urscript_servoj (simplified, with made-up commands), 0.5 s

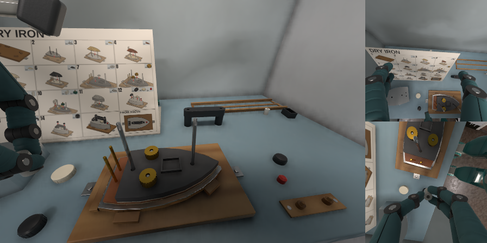R joints 125 15 -96 95 -67 64 82, 307 140 132, -2 1 -100, -96 -29 2, 4, tips 0 -10 145, 12 11 146, -12 11 147. L joints 116 69 -68 99 -88 89 -32, 539 183 403, 50 -6 -86, -1 -100 6, 126, tips 0 75 145, 12 -74 147, -12 -74 147. Torso joints 472. Base. Head -8 32. Camera 196 -12 225, 84 -12 -53, -14 -99 0
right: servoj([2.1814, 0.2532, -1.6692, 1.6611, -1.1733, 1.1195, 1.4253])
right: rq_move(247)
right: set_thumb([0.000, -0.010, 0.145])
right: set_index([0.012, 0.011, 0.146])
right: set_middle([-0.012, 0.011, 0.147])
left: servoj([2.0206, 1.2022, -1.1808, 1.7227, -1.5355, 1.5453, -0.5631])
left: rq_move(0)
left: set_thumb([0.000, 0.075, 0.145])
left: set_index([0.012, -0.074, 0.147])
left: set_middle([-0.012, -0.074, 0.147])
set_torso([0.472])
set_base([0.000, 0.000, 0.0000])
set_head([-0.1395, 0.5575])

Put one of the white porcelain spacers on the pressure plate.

right: servoj([2.1752, 0.5208, -1.6146, 1.8156, -1.1338, 1.2302, 1.1412])
right: rq_move(255)
right: set_thumb([0.000, -0.002, 0.141])
right: set_index([0.012, 0.005, 0.143])
right: set_middle([-0.012, 0.002, 0.144])
set_base([0.000, 0.000, 0.0001])
set_head([-0.1412, 0.5558])
